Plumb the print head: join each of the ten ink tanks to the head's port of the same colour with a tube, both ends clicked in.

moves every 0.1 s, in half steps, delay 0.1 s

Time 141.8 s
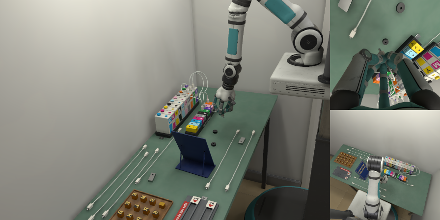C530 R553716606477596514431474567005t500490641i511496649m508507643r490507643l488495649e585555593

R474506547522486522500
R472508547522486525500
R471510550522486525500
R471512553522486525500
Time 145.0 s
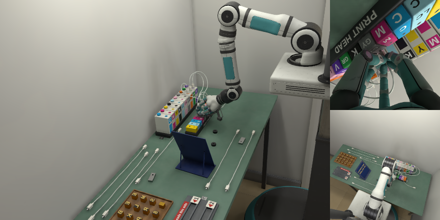C530 R527731638428558538450418528005t500492641i511497649m508508643r490508644l488497648e569593616

Rt500502499l524507484
R504506498
hold
hold
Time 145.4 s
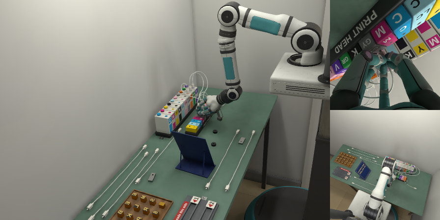C530 R527731638428558538450418528005t500492641i511497649m508508643r490508644l488497648e569593616

R506510499500500500500t500508495i466510474m485482485r517483484l533510475
R508518498t500510493i464511471m484481482r518481481l535511472
R509522496501500502500t500510493i464511470m484480481l535511471
R509522496501500502500m483480481r518480480l535510471
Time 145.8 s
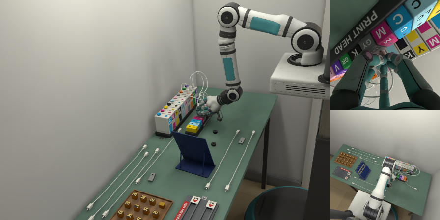C530 R527731638427556539451417527004t500494639i511498649m508509643r491508644l488497648e568594616

R512520496500500500500t500505497
R512522496500500500500
R512524496
Rm483479481
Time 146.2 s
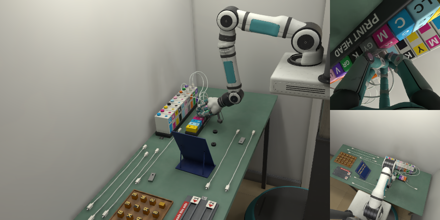C530 R528732637425552540455415525001t500500636i511498649m508509644r491509644l488498648e567598616

Ri463510470
Rt500502499
Rr518478480l536509471
Ri462510470
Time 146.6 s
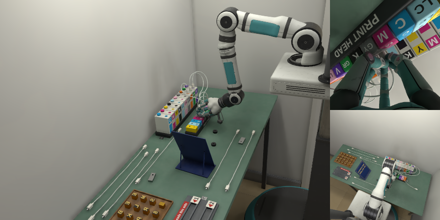C530 R528732637424551540455414525001t500500636i511498649m508509644r491509644l488498648e567599616

R510520497i462510471
R504512500491500487500t500502499i461510471m482478480
R499502503487500479500
R496496504i460511470
R492490506t500503498i461511470
